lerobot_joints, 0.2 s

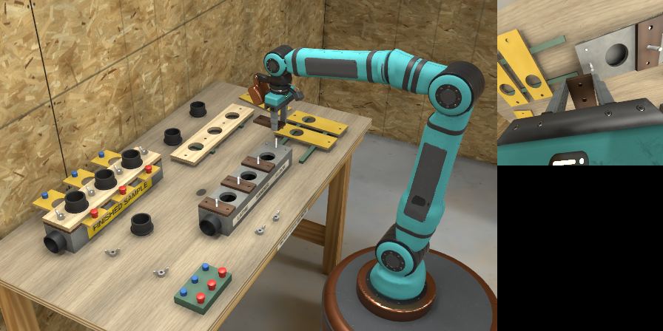R joints 11 -11 112 0 79 -2, 532 -86 145, 0 1 -100, 16 99 1, 45. Base. Camera -120 1549 1157, 35 -75 -56, -91 -42 -1
{"j1.pos": 10.6, "j2.pos": -11.0, "j3.pos": 112.2, "j4.pos": 0.4, "j5.pos": 78.8, "j6.pos": -1.5, "grip.pos": 41, "forward.pos": 0.0, "left.pos": 0.0, "turn_left.pos": 0.0}

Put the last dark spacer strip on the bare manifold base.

{"j1.pos": 7.8, "j2.pos": -14.4, "j3.pos": 116.1, "j4.pos": 0.4, "j5.pos": 78.9, "j6.pos": -2.8, "grip.pos": 32, "forward.pos": 0.0, "left.pos": -0.2, "turn_left.pos": 0.0}
